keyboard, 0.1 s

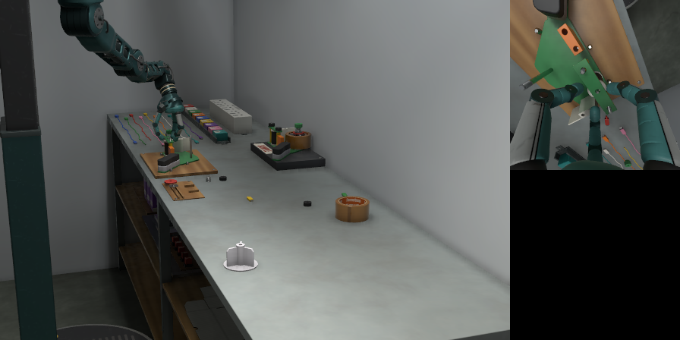R -315 639 2728, -5 100 -3, -72 -2 69, 42, tips 0 -29 153, 26 15 153, -25 15 152. Base. Camera 1526, 0 27 96, 100 0 0

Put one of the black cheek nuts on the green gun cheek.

> d3 r9 s1
